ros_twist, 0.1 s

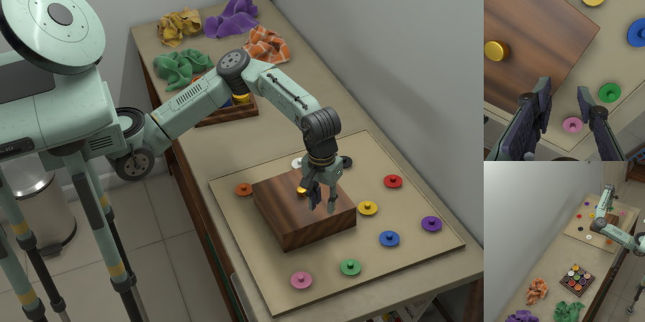R 641 -315 143, -1 1 -100, 59 -81 -1, 33. Base. Camera 214 -1371 1290, 17 74 -65, 94 -32 -12

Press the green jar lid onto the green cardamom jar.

twist: {linear: {x: 0.034, y: -0.232, z: -0.014}, angular: {x: 0.00, y: 0.00, z: 0.00}}
gripper: {position: 0.033}
cmd_vel: {linear: {x: 0.000, y: 0.000}, angular: {z: 0.00}}
